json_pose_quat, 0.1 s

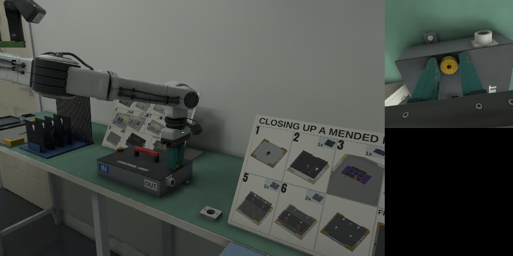R 863 -269 78, -1 0 -100, -85 -53 1, 31. Base. Camera 523 -1056 452, 43 86 -29, 89 -45 1
{"arm": {"position": [0.863, -0.269, 0.078], "rotation": [0.004, 0.874, -0.485, -0.002], "gripper": 0.031}, "base": [0.000, 0.000, 0.000]}

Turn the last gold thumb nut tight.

{"arm": {"position": [0.863, -0.269, 0.079], "rotation": [0.004, 0.965, -0.263, -0.002]}}
